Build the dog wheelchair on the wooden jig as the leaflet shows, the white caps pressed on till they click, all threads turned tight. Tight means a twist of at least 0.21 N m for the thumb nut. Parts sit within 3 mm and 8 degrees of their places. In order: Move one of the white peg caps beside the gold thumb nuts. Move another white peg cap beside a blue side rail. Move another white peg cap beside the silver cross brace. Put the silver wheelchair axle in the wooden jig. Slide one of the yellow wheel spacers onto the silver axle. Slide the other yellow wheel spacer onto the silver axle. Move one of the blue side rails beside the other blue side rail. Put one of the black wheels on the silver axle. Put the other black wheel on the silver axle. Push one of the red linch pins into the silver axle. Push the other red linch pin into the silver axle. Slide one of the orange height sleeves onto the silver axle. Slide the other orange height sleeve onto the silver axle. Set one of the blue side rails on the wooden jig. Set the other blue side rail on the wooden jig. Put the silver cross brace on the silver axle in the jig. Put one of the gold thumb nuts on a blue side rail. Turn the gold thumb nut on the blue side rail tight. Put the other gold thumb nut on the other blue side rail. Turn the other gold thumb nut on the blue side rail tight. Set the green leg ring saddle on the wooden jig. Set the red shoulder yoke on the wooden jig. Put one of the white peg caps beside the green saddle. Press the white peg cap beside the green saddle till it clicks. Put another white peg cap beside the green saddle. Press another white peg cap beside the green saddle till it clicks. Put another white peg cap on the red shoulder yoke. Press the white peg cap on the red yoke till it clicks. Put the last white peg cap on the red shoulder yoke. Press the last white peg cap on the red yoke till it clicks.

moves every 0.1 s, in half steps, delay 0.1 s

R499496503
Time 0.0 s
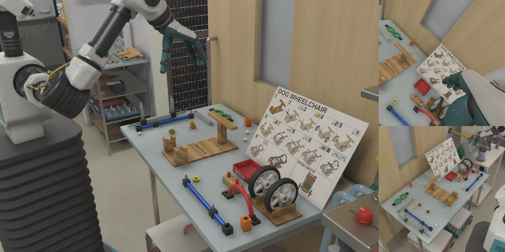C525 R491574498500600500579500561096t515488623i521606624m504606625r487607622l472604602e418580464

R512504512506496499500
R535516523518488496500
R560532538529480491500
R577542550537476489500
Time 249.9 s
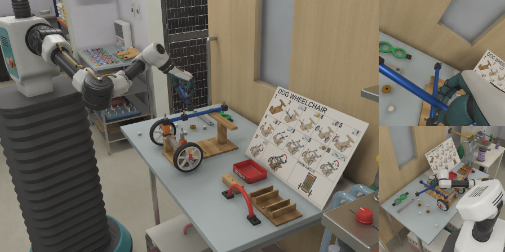C525 R490635603503600502599497513011t515534624i523560625m506560625r490542556l478542551e419603532

R529502458499540498500
R528502456499540498500
R528502456500542500500
R529502458500542500500
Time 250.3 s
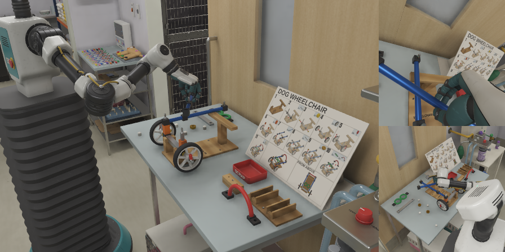C525 R497636592504600501598496481011t515534624i523560625m506560625r490542556l478542551e419611538

R529504458500540500500
R529502458500540500500
R528502456499540498500
R528502456499542498500
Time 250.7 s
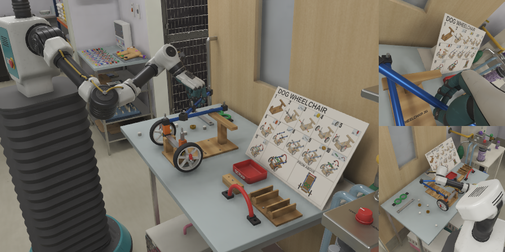C525 R503637584504600501590497457011t515534624i523560625m506560625r490542556l478542551e420616544

R528502456500540500500
R528502456500540500500
R528502456499540498500
R528502456499542498500
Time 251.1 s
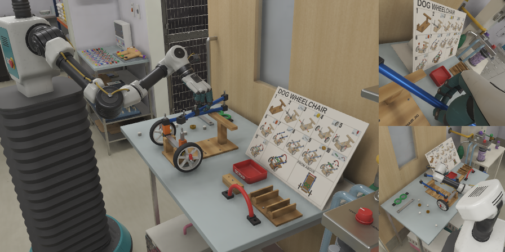C525 R509639575504600500575497433011t515534624i523560625m506560625r490542556l478542551e423619552

R528500456500540500500
R522502463500534500500
R517502470499528498500
R510502480499520498500t500515495i499491497r500501500
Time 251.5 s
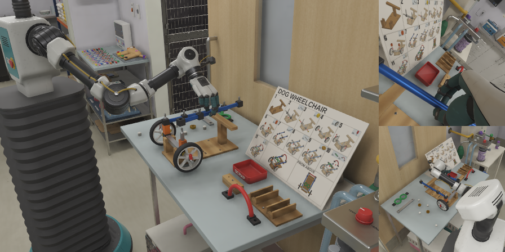C525 R515640565504600499552498414011t515534624i523560625m506560625r490542556l478542551e428619562

R507502488499512498500
R502500495
R497498499
R496496500500500500500
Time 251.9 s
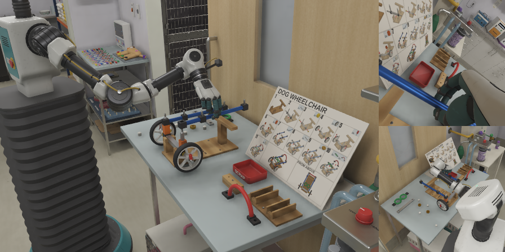C525 R517641563504600499545497411011t514534624i524559625m506560625r490543556l478542551e429619564

hold
hold
R496494502500506500500
R497494504500510500500
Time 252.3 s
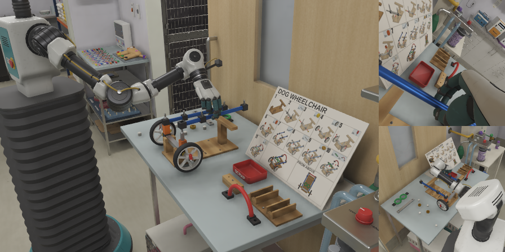C525 R517641563504600499545497411011t514534624i524559625m506560625r490543556l478542551e429619564

R497496504500508500500
R499498503
Rt502515495
hold
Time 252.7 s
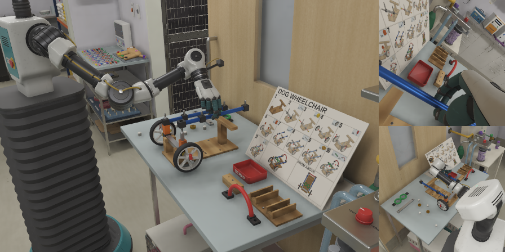C525 R517641563504600499541497409011t514534624i524559625m506560625r490543556l478542551e430619567

R496496500
hold
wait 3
R498496501500498500500
R498500501
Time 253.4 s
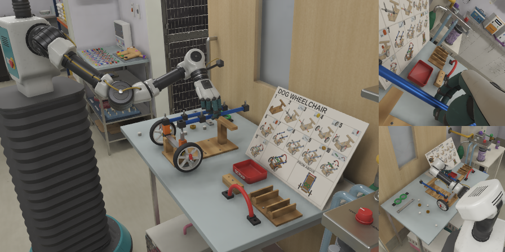C525 R517642563504600499541497409011t514534624i524559625m506560625r490543556l478542551e430619566

R496506500
R496508500
R496510502
R498514501
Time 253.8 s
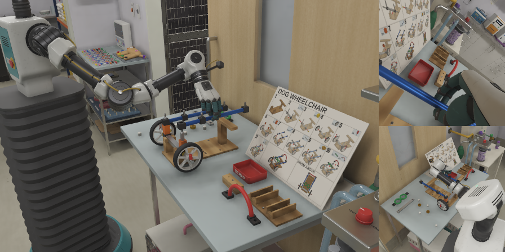C525 R517643563504600499542497409011t514534624i524559625m506560625r490543556l478542551e429619566

R496520502
R496516502
R495508503
R494500501
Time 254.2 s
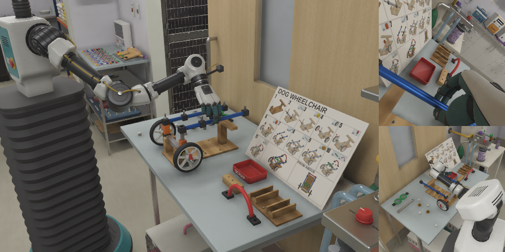C525 R517647563503600499542497409011t514534624i524559625m506560625r490543556l478542551e428620567

R495496498
R497496495
R500496496
R501498502
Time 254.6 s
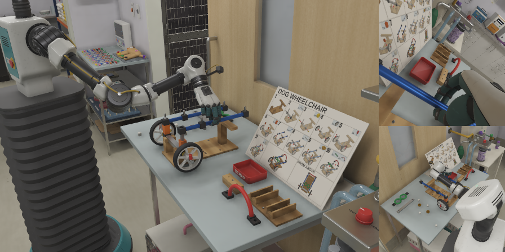C525 R517648563504600499542497409011t514534624i524559625m506560625r490543556l478542551e428621566

R501496506
R496496506500500500500
R493496503t503515495i498491497
R491498500
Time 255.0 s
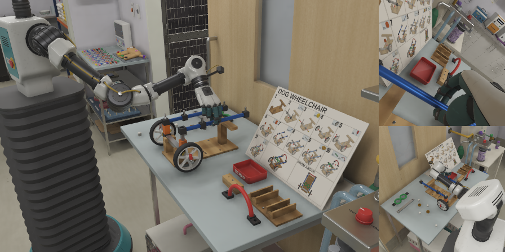C525 R517648564503600499541498409011t514534624i524559625m506560625r490543556l478542551e428621567

R494496496
R497496495
R501496497
R501498502
